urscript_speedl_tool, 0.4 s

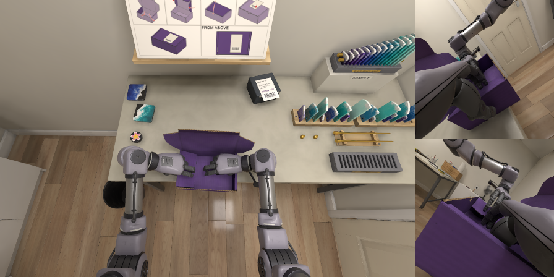R 22 787 154, -52 85 -1, -85 -52 -3, 37, tips 16 24 120, 23 76 126, 5 76 125, -11 40 66, -27 38 59. L -99 762 146, 29 96 -1, -96 29 6, 52, tips 15 -13 125, 24 -80 125, 5 -81 125, -11 -40 66, -27 -37 59. Base. Head 0 69. Camera 1661, 0 93 36, 100 0 0

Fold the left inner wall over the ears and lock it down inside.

speedl(in_tool([0.000, 0.000, 0.000, 0.00, 0.00, 0.00]), a=5) # right
rq_move(104) # right
set_thumb([0.003, 0.002, -0.001]) # right
set_index([0.000, 0.000, 0.000]) # right
set_middle([0.000, 0.000, 0.000]) # right
set_ring([0.000, 0.000, 0.000]) # right
set_little([0.000, 0.000, 0.000]) # right
speedl(in_tool([0.000, 0.003, 0.005, -0.30, 0.01, 0.09]), a=5) # left
rq_move(117) # left
set_thumb([0.000, 0.000, 0.000]) # left
set_index([0.000, 0.000, 0.000]) # left
set_middle([0.000, 0.001, -0.003]) # left
set_ring([0.000, 0.000, 0.000]) # left
set_little([0.000, 0.000, 0.000]) # left
set_base([0.000, 0.000, 0.000])
set_head([0.00, 0.00])
